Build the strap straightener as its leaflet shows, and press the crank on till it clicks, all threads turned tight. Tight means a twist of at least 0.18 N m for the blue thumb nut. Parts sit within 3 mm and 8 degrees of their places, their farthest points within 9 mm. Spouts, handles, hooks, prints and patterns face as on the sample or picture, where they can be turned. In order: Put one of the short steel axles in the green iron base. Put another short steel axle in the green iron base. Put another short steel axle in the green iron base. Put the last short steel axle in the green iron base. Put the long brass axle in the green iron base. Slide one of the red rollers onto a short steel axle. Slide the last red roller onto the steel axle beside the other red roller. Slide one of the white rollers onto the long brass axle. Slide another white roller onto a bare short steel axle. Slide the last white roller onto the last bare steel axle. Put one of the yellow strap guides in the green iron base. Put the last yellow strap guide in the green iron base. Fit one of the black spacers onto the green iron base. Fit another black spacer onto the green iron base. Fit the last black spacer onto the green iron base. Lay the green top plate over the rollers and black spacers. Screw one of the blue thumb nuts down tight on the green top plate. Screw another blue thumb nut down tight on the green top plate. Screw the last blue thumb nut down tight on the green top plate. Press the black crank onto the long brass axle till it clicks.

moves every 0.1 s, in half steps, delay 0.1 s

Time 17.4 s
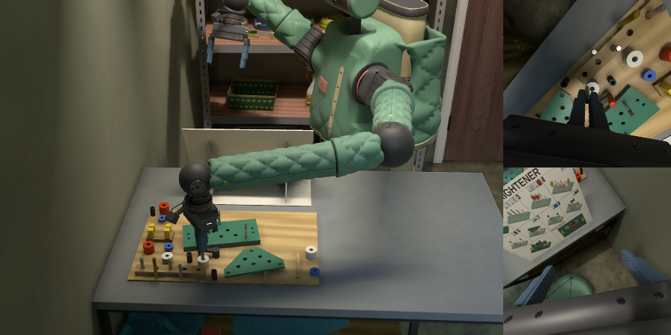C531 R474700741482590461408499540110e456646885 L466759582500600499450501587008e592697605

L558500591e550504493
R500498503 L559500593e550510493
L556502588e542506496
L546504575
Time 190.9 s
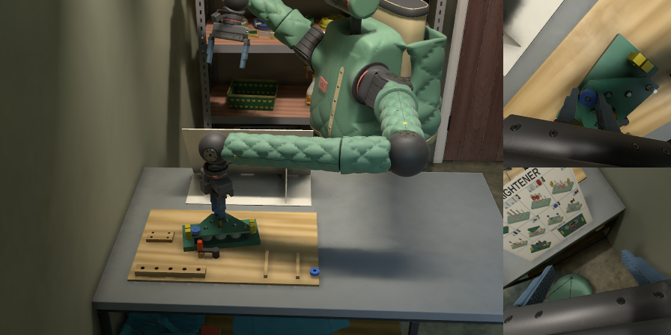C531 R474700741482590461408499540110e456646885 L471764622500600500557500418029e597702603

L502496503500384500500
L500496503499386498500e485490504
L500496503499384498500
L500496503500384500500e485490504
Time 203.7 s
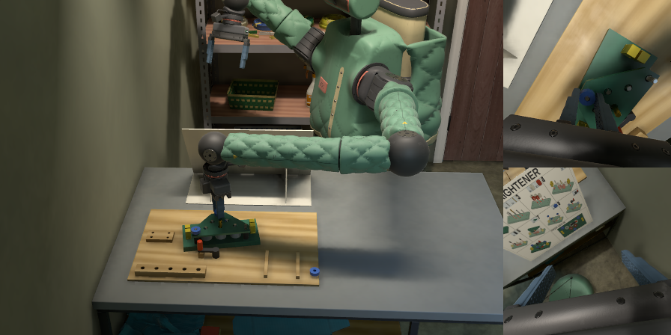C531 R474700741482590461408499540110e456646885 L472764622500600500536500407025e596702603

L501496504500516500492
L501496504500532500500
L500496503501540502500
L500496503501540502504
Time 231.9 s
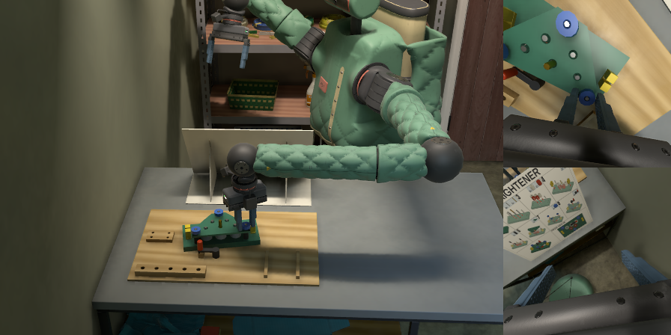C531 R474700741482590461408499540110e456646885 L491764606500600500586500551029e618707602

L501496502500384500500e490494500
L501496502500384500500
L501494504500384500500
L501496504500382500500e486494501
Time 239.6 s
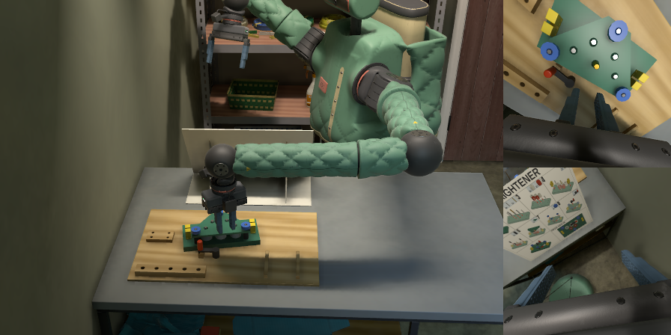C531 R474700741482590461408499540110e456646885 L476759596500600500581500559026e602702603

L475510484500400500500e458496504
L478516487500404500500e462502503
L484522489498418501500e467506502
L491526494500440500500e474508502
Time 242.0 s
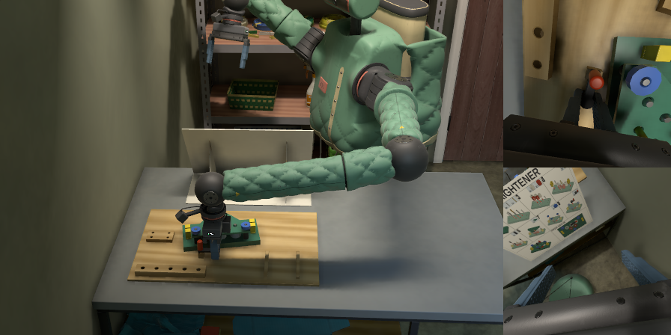C531 R474700741482590461408499540110e456646885 L470776592500600500506500600019e596706603

hold
L501482502500498500500
L501462502500496500500e488484504
L501440504500494500500
L502428509500490500500
L506424525499486498500
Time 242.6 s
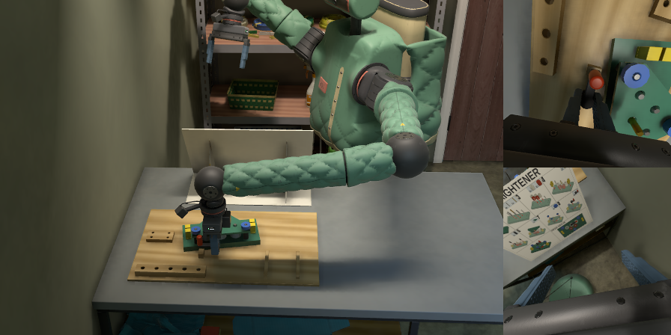C531 R474700741482590461408499540110e456646885 L470770592500600500504500600019e597703603

L510428553499486498500
L512436573500486500500e501476504
L514454575500486500500e501478504
L512476559500488500500
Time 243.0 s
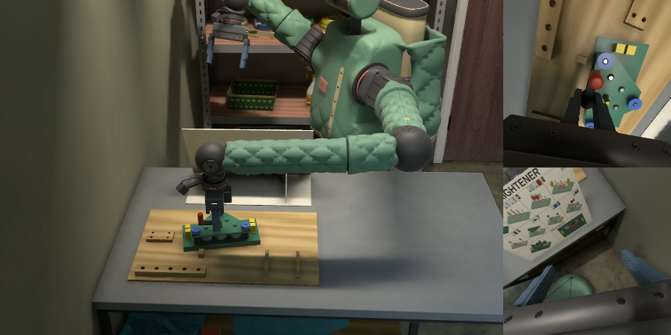C531 R474700741482590461408499540110e456646885 L472757600500600500494500600019e599698604

L505500534
L502510513502496499500
L501510504
hold
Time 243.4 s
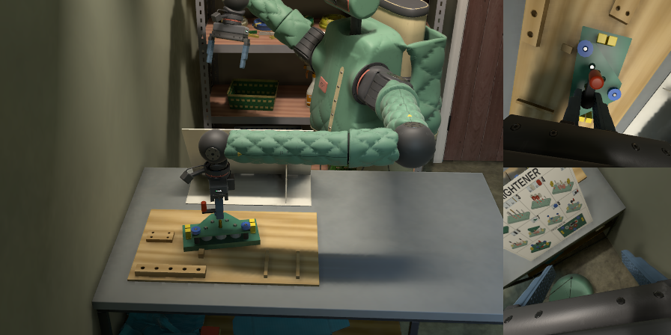C531 R474700741482590461408499540110e456646885 L473755608500600500488500599019e600697604

hold
hold
hold
L501502502500498500500
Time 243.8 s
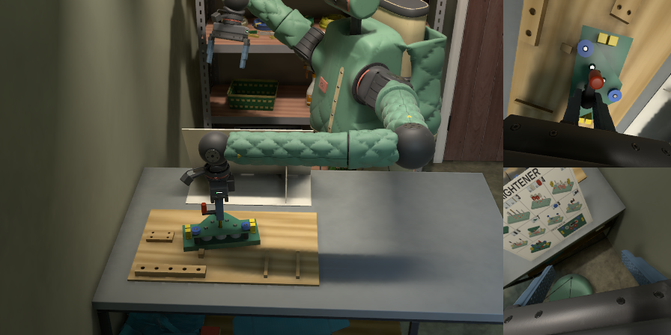C531 R474700741482590461408499540110e456646885 L473756608500600500487500599019e600697604

L501508502
L502514503
L502516503
L502512503
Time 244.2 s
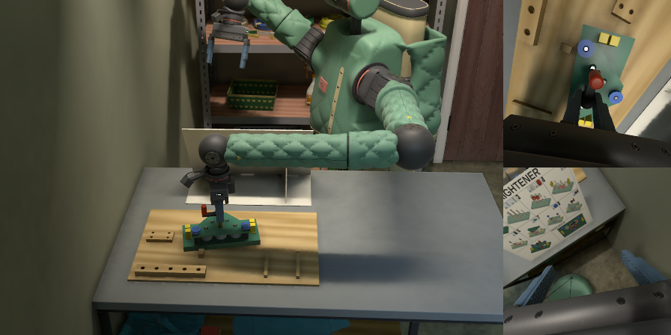C531 R474700741482590461408499540110e456646885 L473758608500600500487500599019e600698604

L501506502
L500504503
L500506503
L501504502
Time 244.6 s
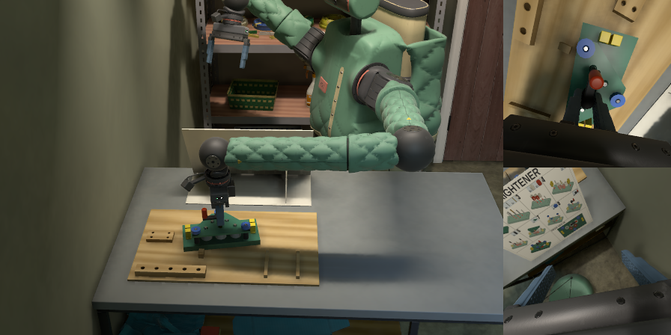C531 R474700741482590461408499540110e456646885 L473761608500600500487500599019e600699604

hold
hold
hold
L502500503500500500510
L502500503500500500506
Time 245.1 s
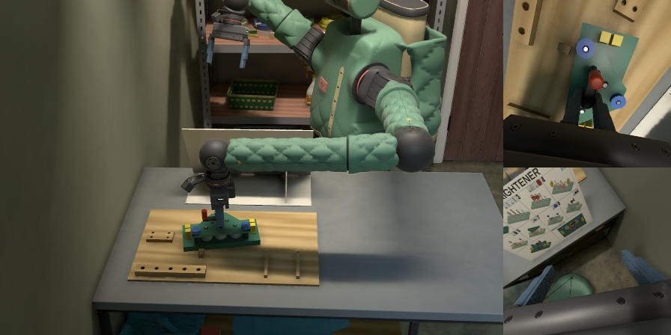C531 R474700741482590461408499540110e456646885 L473761608500600500487500599019e600700604

hold
hold
L500484503
L500466503
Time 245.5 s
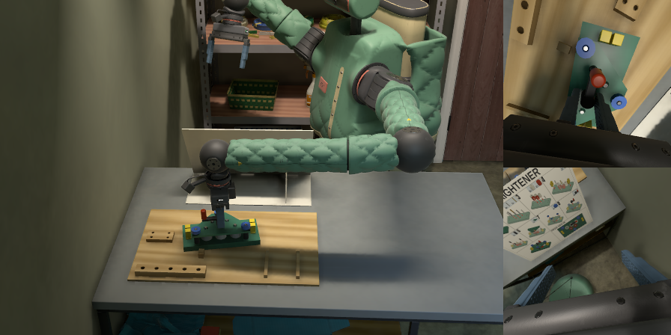C531 R474700740482590461408499540110e456646885 L474762608500600500487500599025e600700604

L500458503e488484504
L502464503
L501476502
L501488502
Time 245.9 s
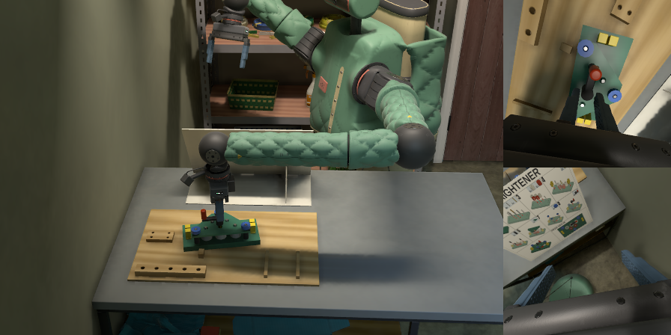C531 R474700741482590461408499540110e456646885 L473756609500600500487500599025e600697604

hold
L500496503500500500475
hold
hold
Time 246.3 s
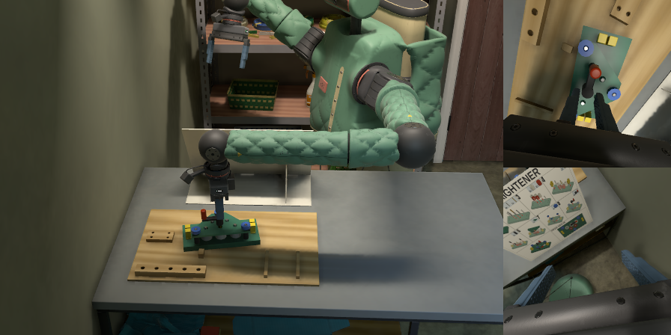C531 R474700740482590461408499540110e456646885 L473755608500600500487500599025e600697604

L502496503
L502498503
L501506502
L501514502
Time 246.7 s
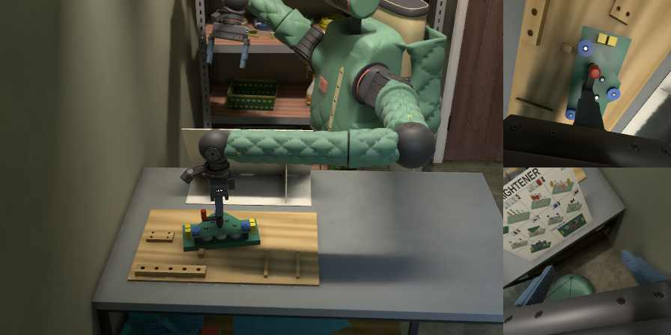C531 R474700741482590461408499540110e456646885 L473755609500600500487500599000e600697604

L501518502
L502518503
L501524502
L500528503
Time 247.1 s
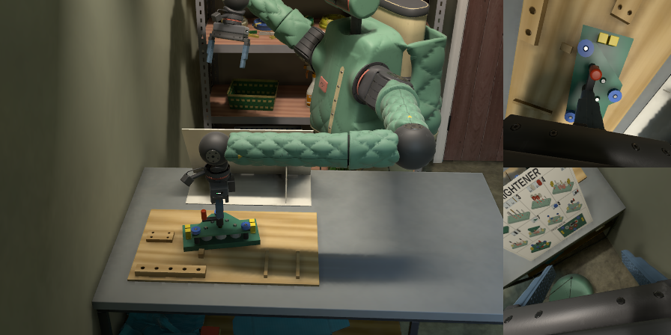C531 R474700741482590461408499540110e456646885 L474756609500600500487500599000e600698604

L498530501
hold
L501530502
hold
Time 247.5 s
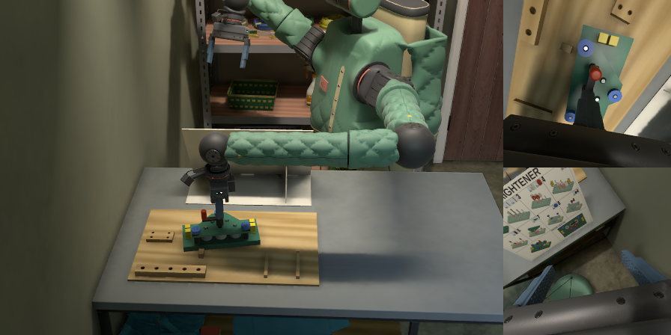C531 R474700741482590461408499540110e455646885 L473756609500600500487500599000e599698604

L501526502
L501506502
L501478502e497492502
L500436503e495476506
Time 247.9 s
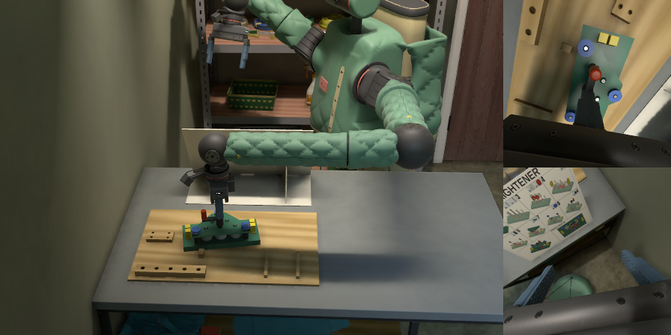C531 R474700741482590461408499540110e455646885 L473756608501600500487500599000e599698604

L502394506500500503540e492464509
L503380508498500501540e490462510
L504392505498500501540e484466509
L500426503500500500540
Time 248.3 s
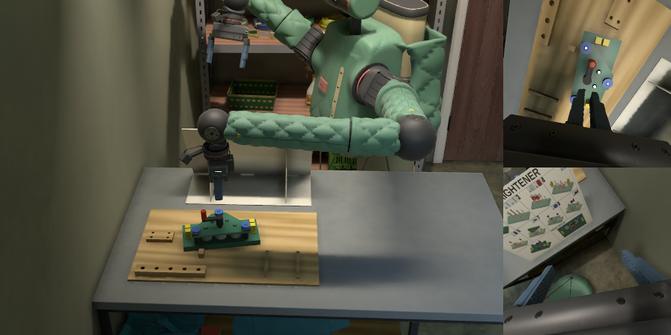C531 R474700741482590461408499540110e456646886 L473735609500600500487500599032e600690606

L498454501500500500538
L500476500
L501486502
hold
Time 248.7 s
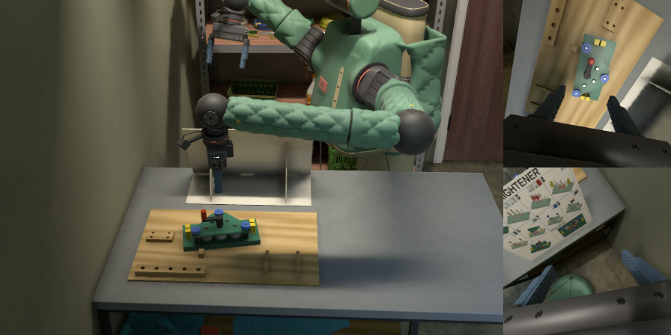C531 R474700740482590461408499540110e456646885 L473729608500600500487500599070e599688606

hold
L502496503
hold
hold
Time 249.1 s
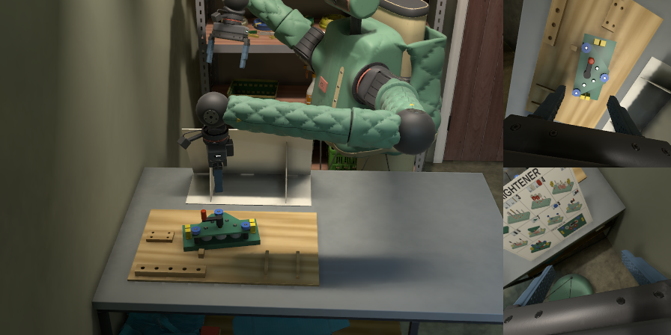C531 R474700741482590461408499540110e456646885 L473728608500600500487500599070e599688606

hold
hold
hold
hold
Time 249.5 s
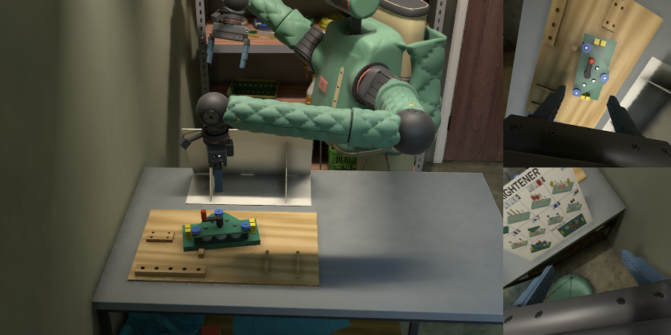C531 R474700741482590461408499540110e456646885 L473728608500600500487500599070e599688606

hold
hold
hold
hold
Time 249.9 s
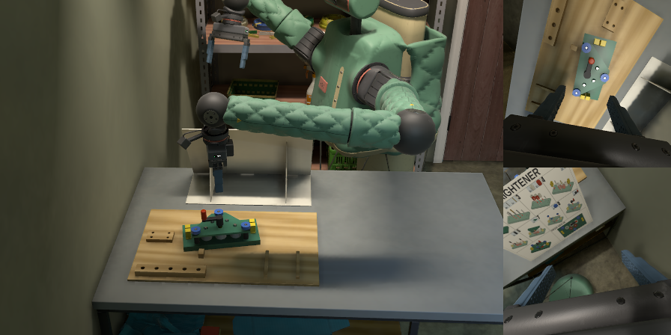C531 R474700741482590461408499540110e456646885 L473728608500600500487500599070e599688606

done
